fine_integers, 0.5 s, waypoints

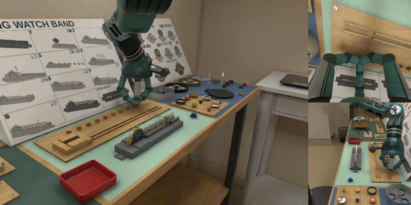R 342 -486 16, 6 -1 -100, 57 82 3, 0, tips 0 -9 137, 7 4 137, -6 4 137. Base. Camera 88 206 295, 25 -90 -35, -96 -28 3
34202,-48577,1572,9251,29403,204,0,0,-873,13694,728,420,13651,-633,365,13721,0,0,0

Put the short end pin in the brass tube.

34396,-48512,1681,7185,29129,727,59,0,-582,13512,408,267,13425,-240,169,13465,2,3,-3
